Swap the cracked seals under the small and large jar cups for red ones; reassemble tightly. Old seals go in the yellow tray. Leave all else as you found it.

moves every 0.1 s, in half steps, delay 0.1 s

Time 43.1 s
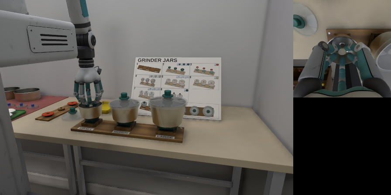C516 R442559441500600500523500403031t500476646i522493647m514519647r486519646l478493646e438400407

R501514498502520501500
R501516498500504500500
R501512498
R501506498
Rl500500501
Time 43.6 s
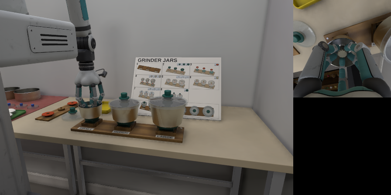C516 R442562441500600500507500400031t500476646i522493647m514519647r486519646l478493646e439403410

hold
Rl499499501
Ri499500500m499499500r500499500l500500501
Rt500504500i495501500m497496500r502497500l504501500
R502498497m496496500r502496500l505502500
Rt500504500i495502499m496495499r503496500l506502499
Rt500505500i500500499m500500499r501500500l501500499
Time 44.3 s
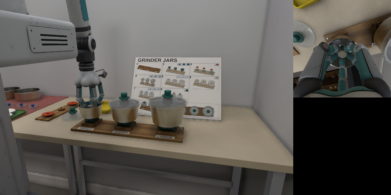C516 R442562441500600500508500400026t500479647i520493647m512517648r487517647l481494647e439403410

Rt500506497i490504495m494491495r506493496l510503495
Rt500513492i479507487m487482487r512484488l520507487
Rt500516490i475508485m484478484r515480485l524508485
Rt500513492i478507487m486482486r512483487l521507487
Rm486482487r512484488
R501496498500498500500
R501496498500474500500l520507488
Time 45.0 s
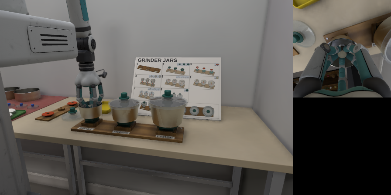C516 R442563441500600500508500400022t500481646i518494646m511515646r488515646l483494646e439403410

R501496498500444500500
R501496498500420500500
R501496498502404501500t500514492i478506486m486481486r514483487l521508486
R501496498502398501500t500516491i475507484m485479484r515481485l524509484
R501496498500396500500t500518490i472508482m483477482r517479483l526510482
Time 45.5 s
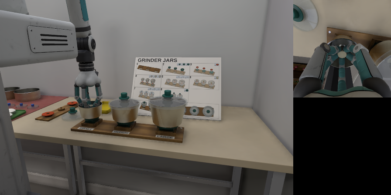C516 R442563441500600500567500426022t500481646i518494646m511515646r488515646l483494646e439403410

R501496498500396500500t500519488i471508480m482476480r518478481l527510480
R501496498500396500500
R501496498500396500500
R501496498500396500500
R501496498499396502500
